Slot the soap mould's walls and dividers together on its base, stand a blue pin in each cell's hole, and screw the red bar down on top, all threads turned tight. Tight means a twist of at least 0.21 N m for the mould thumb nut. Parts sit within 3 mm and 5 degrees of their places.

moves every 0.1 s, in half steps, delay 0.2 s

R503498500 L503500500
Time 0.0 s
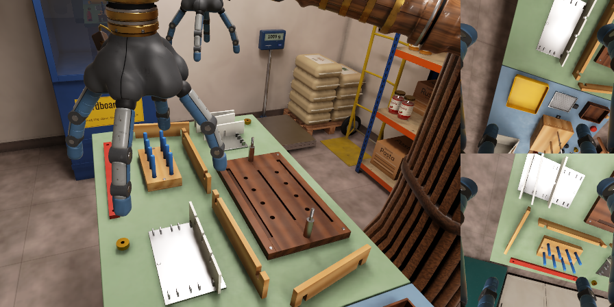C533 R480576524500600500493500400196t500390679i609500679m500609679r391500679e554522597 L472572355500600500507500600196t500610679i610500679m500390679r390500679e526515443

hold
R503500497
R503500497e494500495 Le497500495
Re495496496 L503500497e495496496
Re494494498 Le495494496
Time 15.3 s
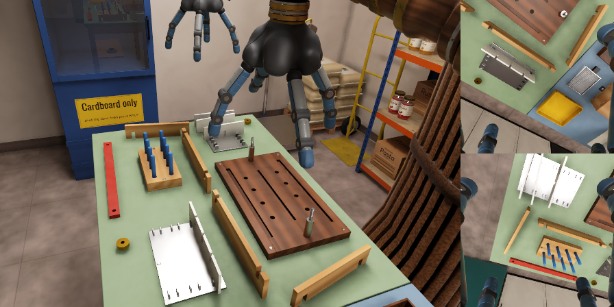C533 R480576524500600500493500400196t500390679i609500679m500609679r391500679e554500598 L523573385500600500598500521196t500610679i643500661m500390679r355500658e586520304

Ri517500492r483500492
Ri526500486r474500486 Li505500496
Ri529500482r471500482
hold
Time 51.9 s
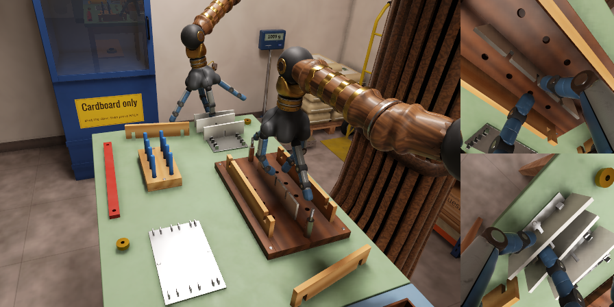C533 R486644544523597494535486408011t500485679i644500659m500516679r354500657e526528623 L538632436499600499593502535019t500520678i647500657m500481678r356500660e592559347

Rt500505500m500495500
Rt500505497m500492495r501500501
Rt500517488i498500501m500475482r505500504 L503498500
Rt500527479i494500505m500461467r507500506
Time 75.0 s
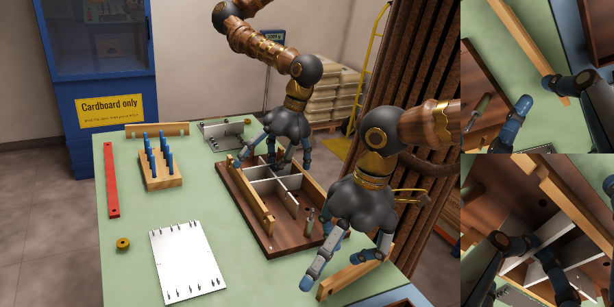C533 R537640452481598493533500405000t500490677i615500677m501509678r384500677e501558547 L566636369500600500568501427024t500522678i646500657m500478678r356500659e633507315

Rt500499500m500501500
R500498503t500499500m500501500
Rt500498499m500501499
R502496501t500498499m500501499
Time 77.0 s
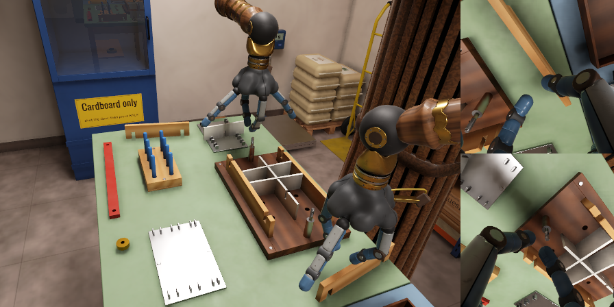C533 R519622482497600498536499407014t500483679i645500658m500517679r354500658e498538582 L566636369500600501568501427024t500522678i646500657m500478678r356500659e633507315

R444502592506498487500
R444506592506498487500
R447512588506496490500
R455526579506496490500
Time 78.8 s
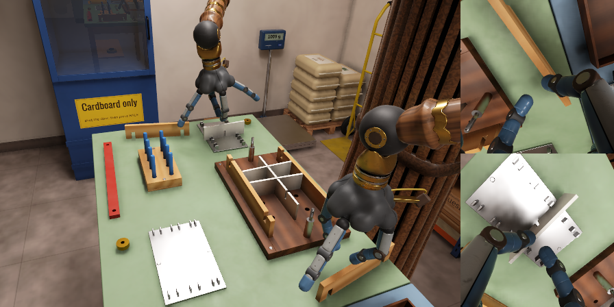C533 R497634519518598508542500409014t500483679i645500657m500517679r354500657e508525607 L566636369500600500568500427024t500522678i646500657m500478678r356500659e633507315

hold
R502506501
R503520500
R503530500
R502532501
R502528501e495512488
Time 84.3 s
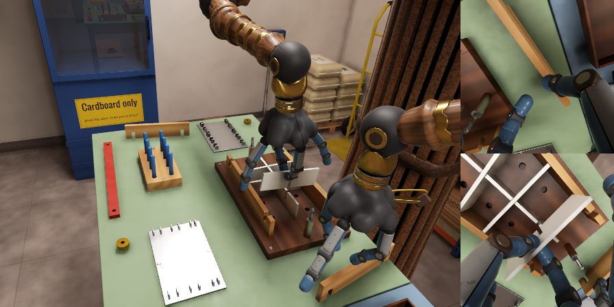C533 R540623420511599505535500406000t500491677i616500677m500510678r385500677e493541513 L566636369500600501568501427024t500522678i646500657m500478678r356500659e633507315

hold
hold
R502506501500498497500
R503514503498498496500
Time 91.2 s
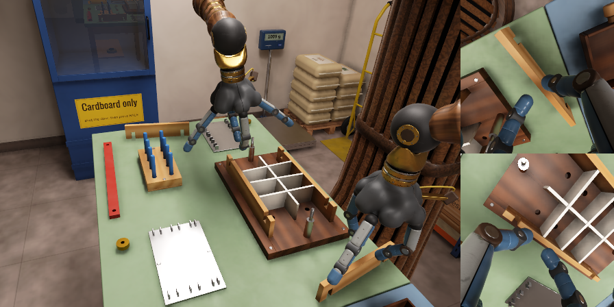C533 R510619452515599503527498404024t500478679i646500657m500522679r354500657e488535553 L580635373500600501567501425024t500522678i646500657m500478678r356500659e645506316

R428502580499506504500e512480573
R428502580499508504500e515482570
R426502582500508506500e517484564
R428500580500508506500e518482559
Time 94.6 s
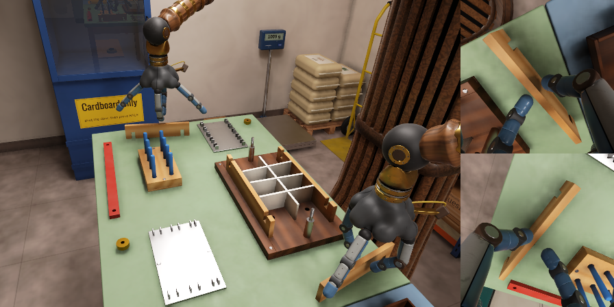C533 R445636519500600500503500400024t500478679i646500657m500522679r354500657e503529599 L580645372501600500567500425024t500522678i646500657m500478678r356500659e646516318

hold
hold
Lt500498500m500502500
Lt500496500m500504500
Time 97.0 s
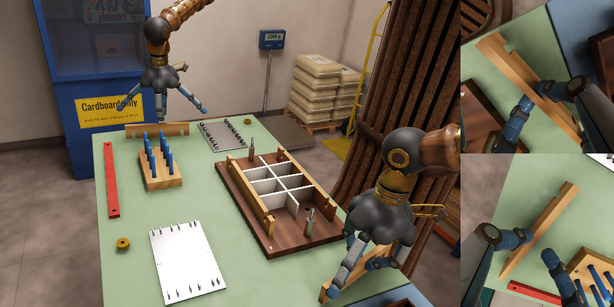C533 R446636519500600500503500400024t500478679i646500657m500522679r354500657e503529599 L580646373500600500567500425005t500511677i625500673m500487678r377501675e648519318

L500460503500502500500t500473480r506499503
L498448506500506500500
L490432515500508500500
L481424529500510500500r503500501
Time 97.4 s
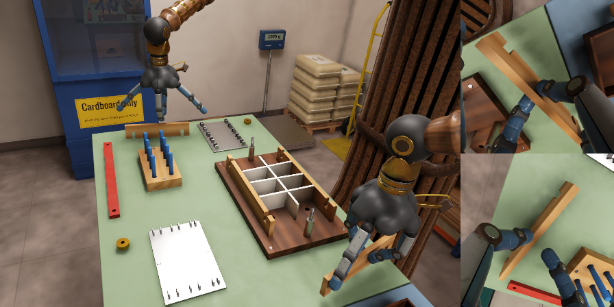C533 R446636519500600500503500400024t500478679i646500657m500522679r354500657e503529599 L580639373500600500566500425005t500512677i621500675m500487678r379500675e648514317

L471426544500510500500
L461436559500510500500r503500501
L454450568500512500500
L448462574500512500500
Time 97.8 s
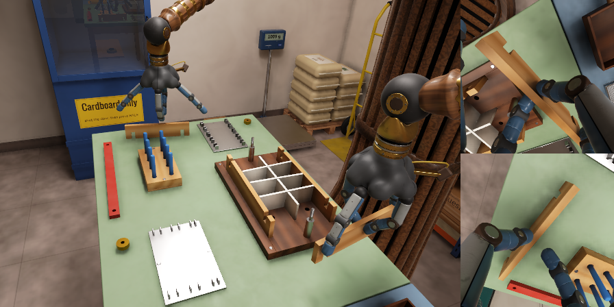C533 R446636519500600500503500400024t500478679i646500657m500522679r354500657e503529599 L574623380500600500560500420005t500512677i621500675m500487678r383500676e642506315

L444470576500510500500
L445476579500510500500
L447488578500512500500e386528524
L452502572502510501500e396528531
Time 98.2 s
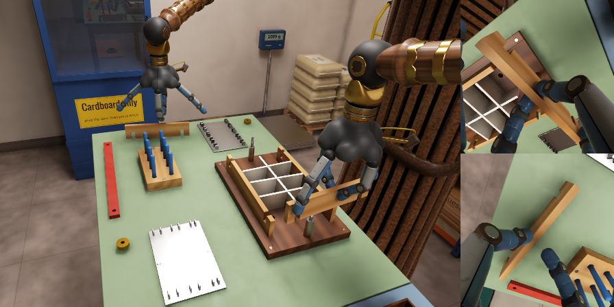C533 R446636519500600500503500400024t500478679i646500657m500522679r354500657e503529599 L562616396500600499553500415005t500511677i621500675m500487678r384501677e622509316

L470530545502506501500e440534522
L490554518502504501500e480540515
L502552501e497532510
L504536498e502524507
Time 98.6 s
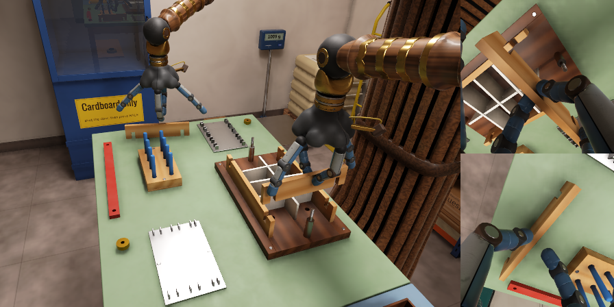C533 R445636519500600500503500400024t500478679i646500657m500522679r354500657e504529599 L553619409500600500548499412005t500511677i621500675m500487678r384500677e601516321

L504516498
L503504500
hold
hold
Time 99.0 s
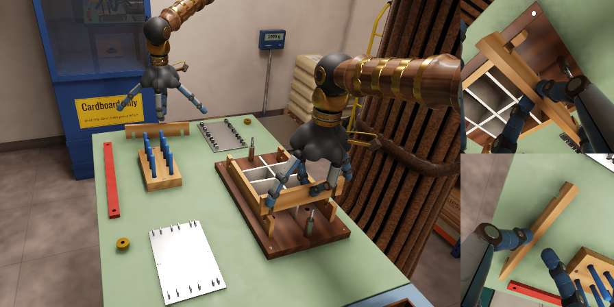C533 R446636519500600500503500400024t500478679i646500657m500522679r354500657e504529599 L554626409500600500547500412005t500511677i621500675m500487678r384501677e601521323

L503504497499502502500
L503512497
L504512498500502503500
L503508500
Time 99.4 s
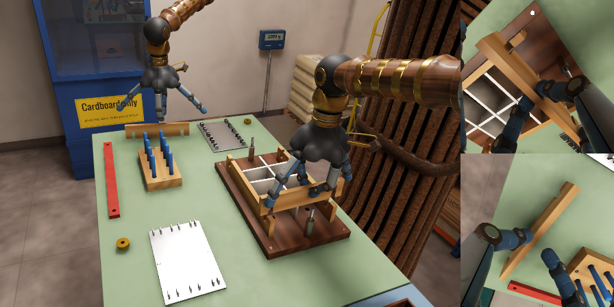C533 R446636519500600500503500400024t500478679i646500657m500522679r354500657e504529599 L553627408499600499547500412005t500511677i621500675m500487678r384501677e601521323

L501506498
L501506498
L503504500
hold
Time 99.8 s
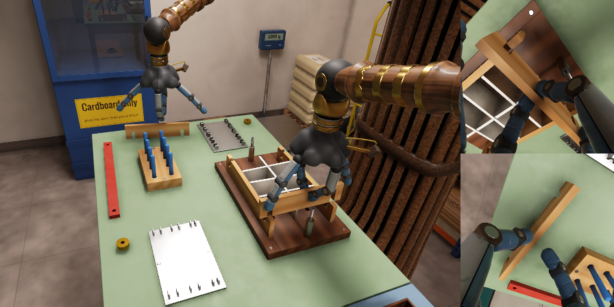C533 R446636519500600500503500400024t500478679i646500657m500522679r354500657e504529599 L553630408498600500546501411005t500511677i621500675m500487678r384501677e602523323

hold
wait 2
L503510500
L503522500499500502500
L502522501497500500500
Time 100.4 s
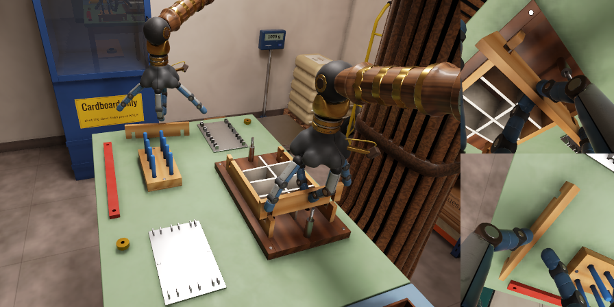C533 R446636519500600500503500400024t500478679i646500657m500522679r354500657e504529599 L553630408498600500546501411005t500511677i621500675m500487678r384501677e602523323

L502514501496500499500
L502508501496500499500
L502508501496500499500
L500506503496500499500
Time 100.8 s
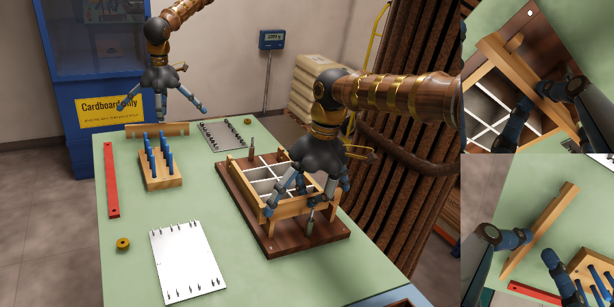C533 R446636519500600500503500400024t500478679i646500657m500522679r354500657e504529599 L554634408499600498546499411005t500511677i621500675m500487678r384501677e601526324

L500502503m499542464
L502500504
L502502504
L500502506
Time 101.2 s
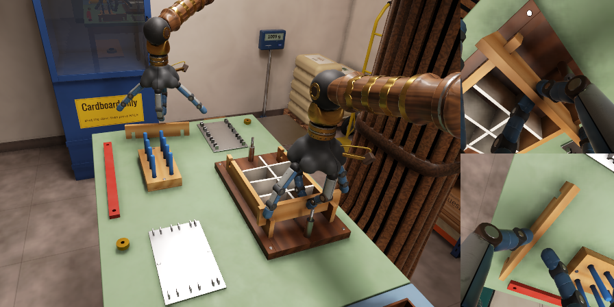C533 R446636519500600500503500400024t500478679i646500657m500522679r354500657e504529599 L553636408500600495546496411005t500511677i621500675m500487678r384501677e598527326

hold
L502502501502500501500
L503504497503500503500
L503504497503500503500
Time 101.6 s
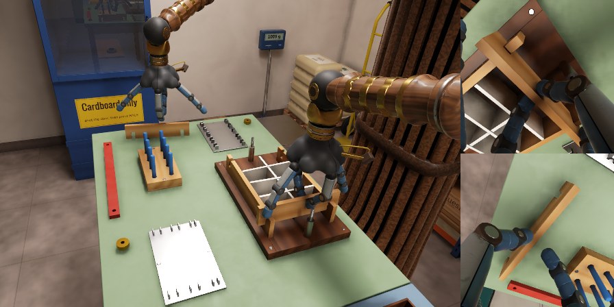C533 R446636519500600500503500400024t500478679i646500657m500522679r354500657e504529599 L553636409500600495546496411005t500512677i621500675m500487678r384501677e598528326

L504504498504500501500
L504502498
hold
hold
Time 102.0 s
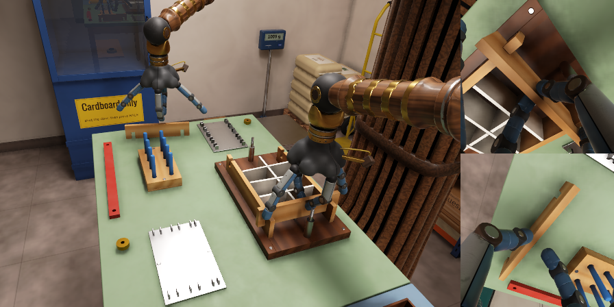C533 R446636519500600500503500400024t500478679i646500657m500522679r354500657e504529599 L553637409498600498546499411005t500512677i621500675m500487678r384501677e600528326

hold
hold
L504500498
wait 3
R503514500 L503510500503500500500
R503530500 L503518497504500498500
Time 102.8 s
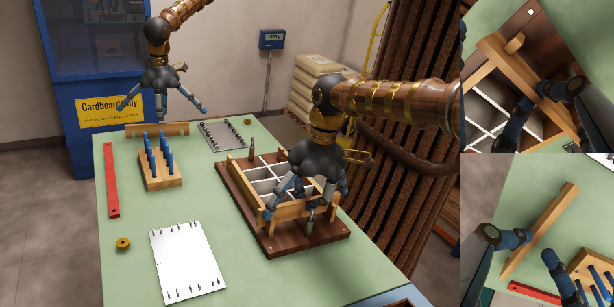C533 R446636519500600500503500400024t500478679i646500657m500522679r354500657e504529599 L553637409498600498546499411005t500511677i621500675m500487678r384500677e601528325

R504536498 L504518498504500498500
R501534498 L501514498
R501530498 L501512498
R503522500 L501512498t500479486m499533475r504500502
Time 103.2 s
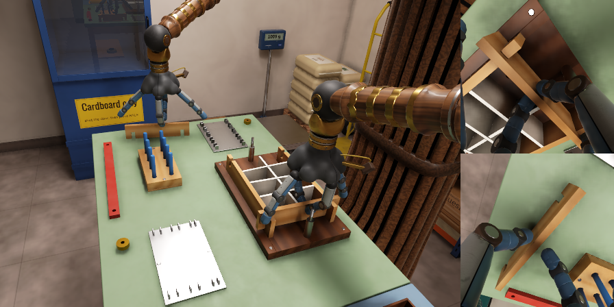C533 R446642519500600500503500400024t500478679i646500657m500522679r354500657e504532597 L554641409498600500546501411005t500512677i621500675m501487678r380500675e602529325

R503514500500500500500 L503506500t500493496m499513493r502500501
R503506500 Lt500501500m500499500r501500500
L503500500t500501500m500499500
R503498500 Lt500502500m500498500
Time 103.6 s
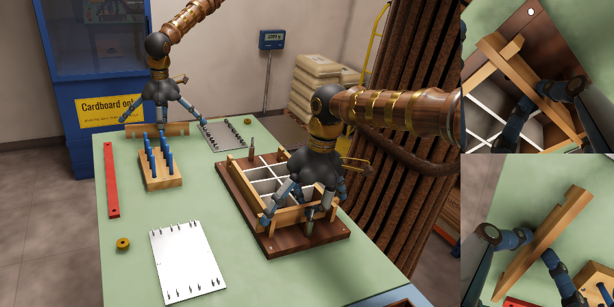C533 R446647519500600500503500400024t500478679i646500657m500522679r354500657e505536596 L553642409498600500546501411007t500512677i621500675m500486678r378500674e602530326

Lt500502499m500499499
Rt500503500m500498500 L503500500t500503499m500498499r502500501
Rt500505500m500496500 Lm500498499r502500502
Rm500496500 Lt500501500
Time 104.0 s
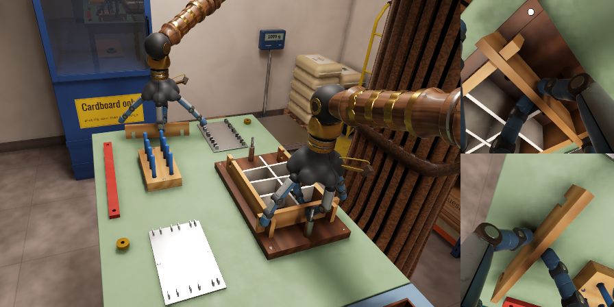C533 R446647519500600500503500400024t500478679i646500657m500522679r354500657e505536596 L553642409499600500546501411012t500515677i621500675m501484678r378500673e602530326

Rt500505500m500495500 Lm500499500r503501502
Rt500505500m500495500
Rt500505500m500495500
Rt500505500m500495500 Lr504501502
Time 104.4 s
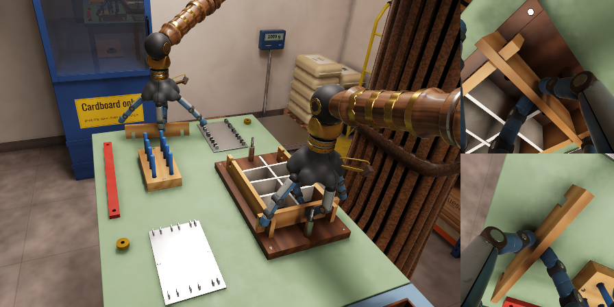C533 R446647519500600500503500400014t500484679i646500657m500517679r354500657e505536596 L553642408499600500546501411015t500517677i621500675m501482677r378500674e602530326

Rt500506497i499500501m500491495r501500501
Rt500517488i494500506m500474482r505500505
Rt500527479i493500506m500460467r508500506
Rt500530477i492500506m500458464r508500506 Lr504500502
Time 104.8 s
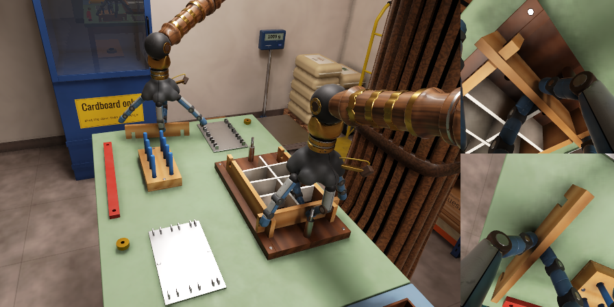C533 R446647519500600500503500400008t500487679i646500658m500515679r354500658e505536596 L553642408499600500546501411015t500516677i621500675m501482677r378500674e602530326

Ri492500506r508500506 L503496500r505500502
Ri492500506r508500506 L503490500
Ri492500505r508500506 L503480500
Ri492500505r508500505 L504470501
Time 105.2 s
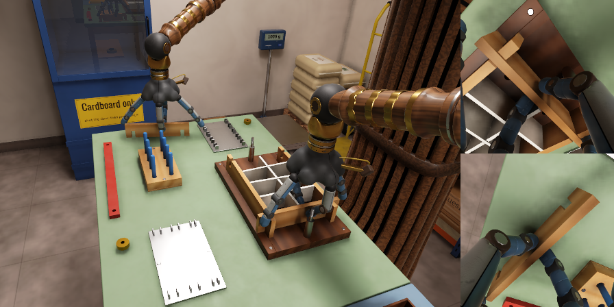C533 R446647519500600500503500400005t500489678i636500665m500513678r362500664e505536596 L553642408499600500546501411015t500516677i621500675m501482677r380500675e602530326

Ri492500505r508500505 L502460501
Ri492500505r508501505 L502456501r501500501
Ri491500505r508501505 L503472500t500502501i511500493m500499501r488500494
Rr509501505 L501490498t500503501i517500488m500498501r483500491
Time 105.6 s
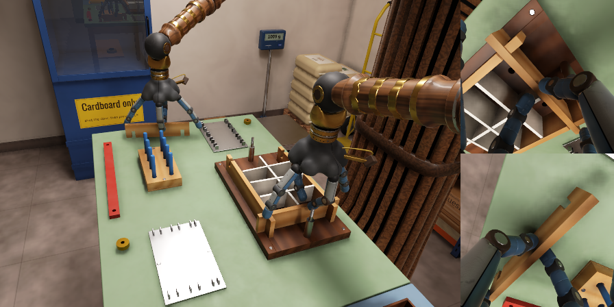C533 R446647519500600500503500400005t500489678i627500672m500513678r372499670e505536596 L554634409499600500546501411015t500516677i621500675m501482677r383500676e602527324

Ri495500502 Li519500487r483500490
Ri496500502 Lt500502501i515500489m499499501r484500489
Ri496500501r504501502 L500496500500498500500i509500493r487500490
R503492500e492494494 L488478498500492500500i504500496
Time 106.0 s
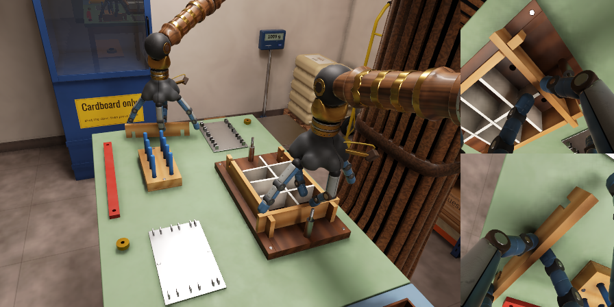C533 R446647519500600500503500400005t500489678i618500676m500513678r380499675e505536596 L553632408499600500546501411019t500519678i639500664m501481678r366500667e602525324

R503486500e494490498 L473460495500484500500i502500498r495500496
R502480501e494488500 L442462488500474500500i504500496
R502472501 L413474482500468500500i503500497
R504456498 L400482479500466500500i505500496
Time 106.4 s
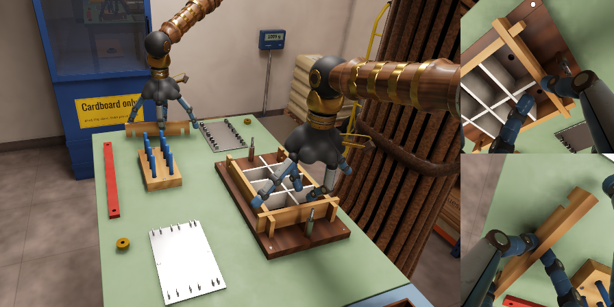C533 R446646519500600500503500400005t500489678i615500677m500513678r382499676e504534596 L549626408499600500554501416020t500520679i642500661m500480679r354500658e602523323

R512444492500498500500 L396486478500466500500r499500499e449502520
R532434480500496500500 L396488478499466502500
R553428471500494500500 L396486478499466502500
R572438458500494500500e495476506 L399486478499466502500r498500498
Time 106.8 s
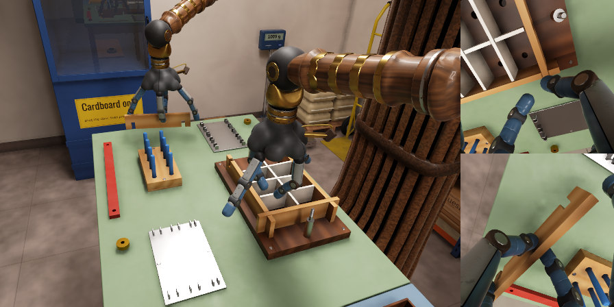C533 R448636518500600500504500400005t500489678i615500677m500513678r382499677e504530599 L526623403500600500574500433020t500520679i644500659m500480679r356500659e594524326

R582454452498494499500e491482498 L399486478499466502500
R589470447500494497500e491498489 L396488478499464502500
R590478445e490508481 L396488478500464503500
R592482444501494498500e486510476 L396486478500466503500r497500497
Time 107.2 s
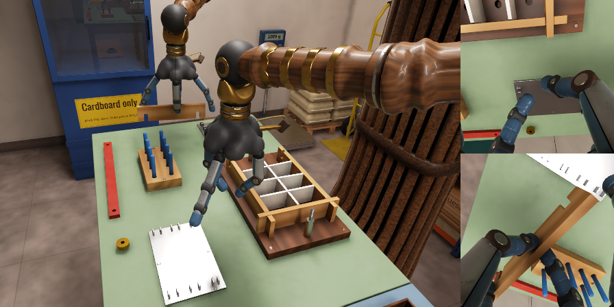C533 R463624509499600499509500400005t500489678i615500677m500513678r382499677e504524602 L503620398501600500589499455020t500520679i645500659m500480679r356500659e582525332

R593482445e486512473 L396486478499466502500
R593482445498494499500e486516467 L396486478497466503500
R593482445498494499500e482516462 L396486478497466503500
R592484446501494498500 L397486476497466503500
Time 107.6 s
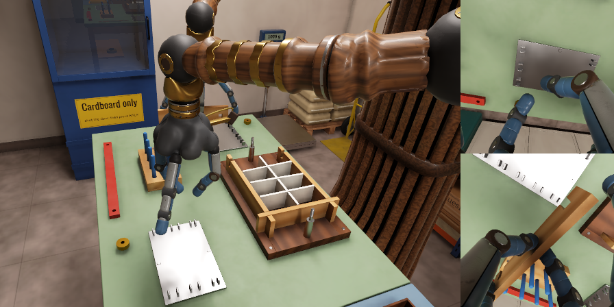C533 R483620497500600500512500401005t500489678i615500677m500513678r382499677e502526598 L479617393502600500598498480020t500520679i645500659m500480679r356500660e569526341

R592484446501494498500 L399486478499466504500e430490564
R590482445498494499500 L403494479499468504500e434490570
R592482444498494499500 L415502481497470503500e436494577
R593482445 L443518487497476503500e452504564
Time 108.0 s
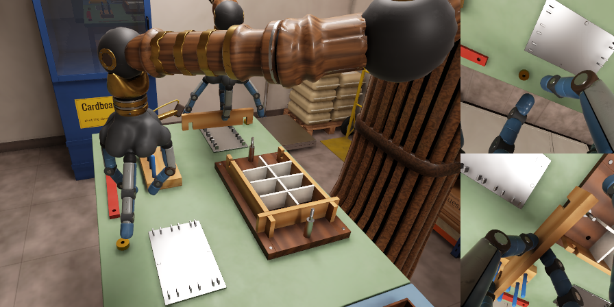C533 R503616485500600500517500401005t500489678i615500677m500513678r383499677e498530589 L456615389502600501600498507020t500520679i645500659m500480679r356500660e554524353

R592484446500496500500 L471528491497484503500
R592496446500494500500 L491520495
R584512450501494498500
R555538468501496498500
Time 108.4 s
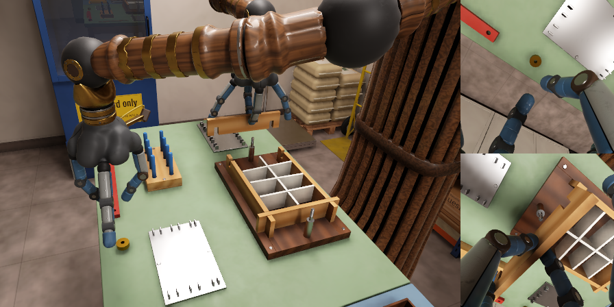C533 R522613473500600500520500402005t500489678i615500677m500513678r383500677e494536575 L444619386502600501597498523020t500520678i645500659m500480679r356500660e544524366

R523560488498498499500
R506554500
R500536503
R500516503
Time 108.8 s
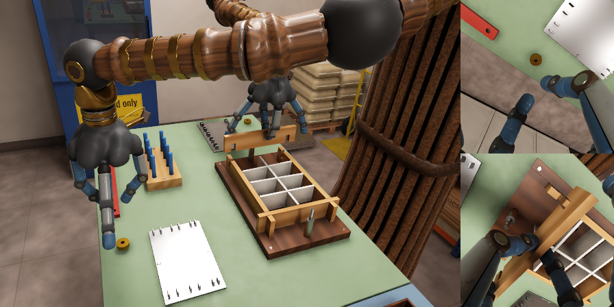C533 R532623467500600500522500403005t500489678i615500677m500513678r383500677e495544564 L444620386501600500597499522020t500520678i645500659m500480679r356500660e544524366

hold
R503500500
hold
hold
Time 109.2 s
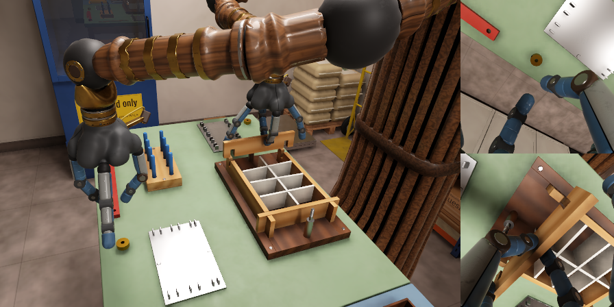C533 R532626467501600499522499403005t500489678i615500677m500513678r383500677e496546564 L444620386501600500598499522020t500520678i645500659m500480679r356500660e544524366

hold
hold
L502496501
hold
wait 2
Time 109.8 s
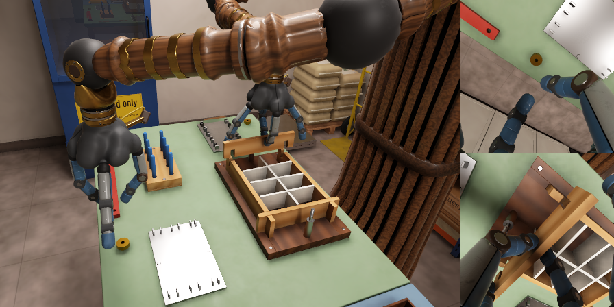C533 R532627467501600499522499403005t500489678i615500677m500513678r383500677e496546564 L444619386501600500598499522020t500520678i645500659m500480679r356500660e544524366

R502504501500498503500
R502510501499496504500
R502512501
R500508500
R503506500
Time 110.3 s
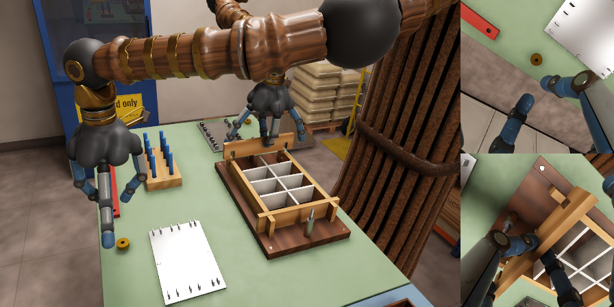C533 R532628467499600499524499403005t500489678i615500677m500513678r383500677e496546564 L444619386501600500598499522020t500520678i645500659m500480679r356500660e544524366

R503506500
R503504500
hold
hold
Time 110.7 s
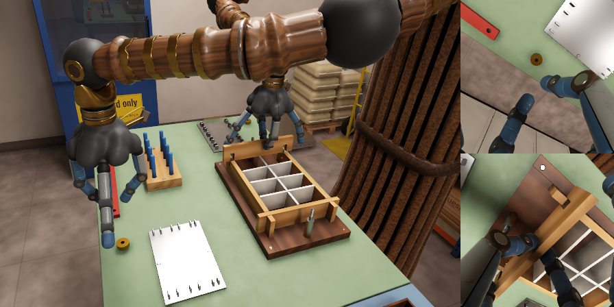C533 R532630467499600499524499403005t500489678i615500677m500513678r383500677e497547564 L444619386501600500598499522020t500520678i645500659m500480679r356500660e544524366

R502510501
R502522501t500528479m500458464r502500500
R503520500502500501500
R503512500503500503500
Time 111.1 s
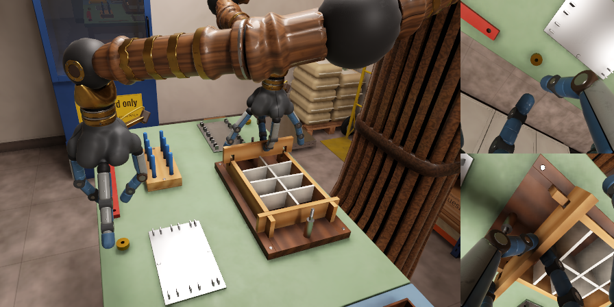C533 R532632467499600499524499403005t500489678i615500677m500513678r383500677e497547564 L444619386501600500598499522020t500520678i645500659m500480679r356500660e544524366

R503508500506500502500
R503508500506500502500
R503506497
R504502495
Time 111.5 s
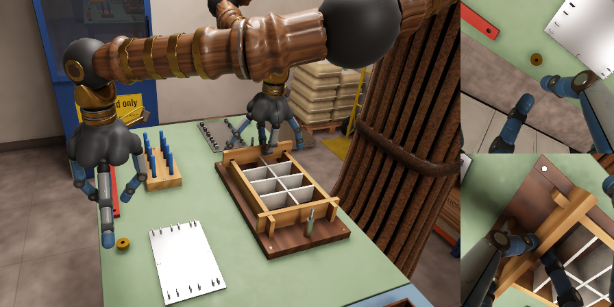C533 R532635467498600502524503403005t500489678i615500677m500513678r384499677e497549562 L444619386501600500598499522020t500520678i645500659m500480679r356500660e544524366

hold
R504500498
R503500497
R504500495
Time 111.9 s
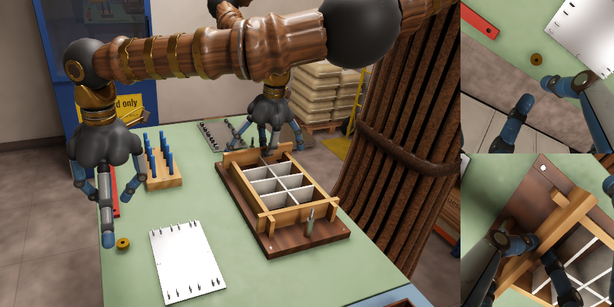C533 R532636466497600503524503403005t500489678i615500677m500513678r384499677e497549560 L444619386501600500598499522020t500520678i645500659m500480679r356500660e544524366

R503502500
R502504501497500500500
R500504503496500499500
R502504504496500499500
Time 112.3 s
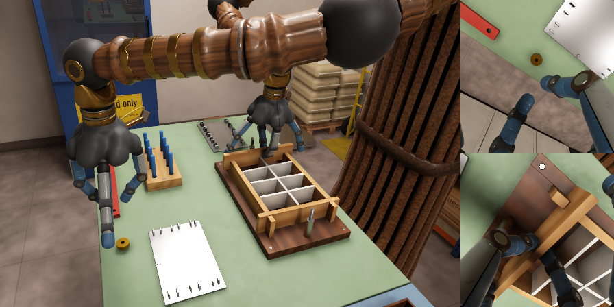C533 R532637466497600503524503403005t500489678i615500677m500513678r384499677e497550560 L444619386501600500598499522020t500520678i645500659m500480679r356500660e544524366

R502502504
hold
hold
Lt500505502i500501500m500495502r498500498
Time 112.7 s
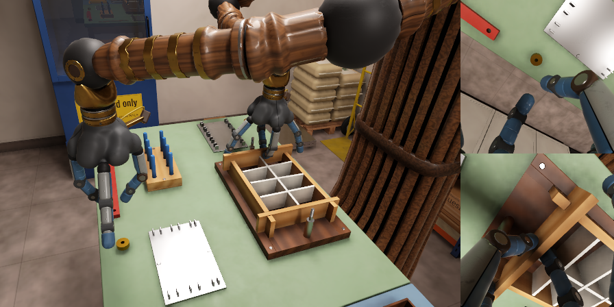C533 R532637466498600500524501403005t500489678i615500677m500513678r384499676e498550562 L444619386501600500598499522020t500520678i645500659m500480679r356500660e544524366

Lt500526508i492500506m500474507r507500505
Lt500555508i479500514m500442507r520500513
Lt500575501i473500516m500425501r528500516
Lt500557495i480500510m500433493r523500511
Lt500539491i485500505
